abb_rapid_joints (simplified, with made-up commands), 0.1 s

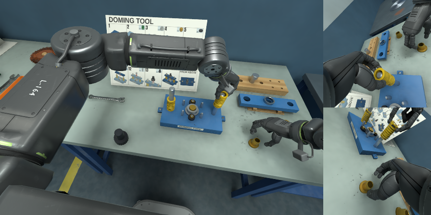R joints 98 86 -122 124 73 -33 5, 415 -292 54, 0 0 -100, 79 61 0, 42, tips 13 12 105, 20 66 106, 5 67 106, -8 34 56, -18 33 50. L joints 91 8 -95 88 71 -53 35, 510 -141 147, 0 0 -100, -61 79 0, 26, tips 13 -18 105, 20 -58 106, 5 -56 105, -8 -35 47, -18 -35 43. Torso joints 716. Base. Head 9 53. Camera 127 10 547, 59 10 -80, 16 -99 0
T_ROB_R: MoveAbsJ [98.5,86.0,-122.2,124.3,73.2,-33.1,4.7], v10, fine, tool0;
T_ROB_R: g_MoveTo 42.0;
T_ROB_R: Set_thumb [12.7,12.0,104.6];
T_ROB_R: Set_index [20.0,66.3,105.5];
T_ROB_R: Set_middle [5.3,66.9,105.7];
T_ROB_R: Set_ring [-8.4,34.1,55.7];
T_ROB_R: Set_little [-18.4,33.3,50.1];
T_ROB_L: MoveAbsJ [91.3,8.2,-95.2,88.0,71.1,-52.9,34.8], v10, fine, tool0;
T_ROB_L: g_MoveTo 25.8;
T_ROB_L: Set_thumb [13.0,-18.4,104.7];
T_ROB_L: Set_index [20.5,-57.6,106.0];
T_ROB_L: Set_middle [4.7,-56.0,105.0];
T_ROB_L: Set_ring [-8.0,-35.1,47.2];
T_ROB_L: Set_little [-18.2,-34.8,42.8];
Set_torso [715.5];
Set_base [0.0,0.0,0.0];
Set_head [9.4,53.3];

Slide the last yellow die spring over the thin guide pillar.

T_ROB_R: g_MoveTo 42.3;
T_ROB_R: Set_thumb [12.8,12.0,104.6];
T_ROB_R: Set_index [19.9,66.4,105.5];
T_ROB_R: Set_middle [5.3,67.0,105.7];
T_ROB_R: Set_little [-18.3,33.3,50.2];
T_ROB_L: MoveAbsJ [87.1,7.9,-97.6,87.1,66.2,-49.8,36.1], v200, fine, tool0;
T_ROB_L: g_MoveTo 11.0;
T_ROB_L: Set_thumb [13.6,-30.7,102.0];
T_ROB_L: Set_index [19.2,-49.0,104.1];
T_ROB_L: Set_middle [4.9,-52.3,104.0];
T_ROB_L: Set_ring [-8.1,-34.8,47.4];
T_ROB_L: Set_little [-17.9,-34.8,42.7];
Set_base [0.1,0.1,0.0];
